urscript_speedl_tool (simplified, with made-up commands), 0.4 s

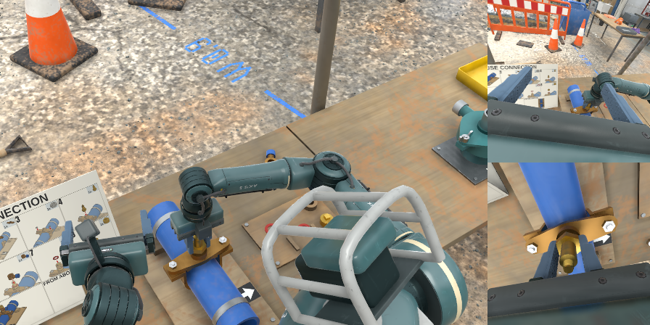R -87 1158 867, -1 100 1, 89 0 46, 32. L -211 792 633, -21 29 93, 98 1 22, 110. Base. Camera 1327, 1 71 70, 100 -2 0

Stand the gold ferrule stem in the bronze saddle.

right: speedl(in_tool([0.000, -0.001, -0.002, -0.01, -0.02, 1.88]), a=5)
right: rq_move(195)
left: speedl(in_tool([0.000, 0.000, 0.000, 0.00, 0.00, 0.00]), a=5)
left: rq_move(0)
set_base([0.000, 0.000, 0.000])
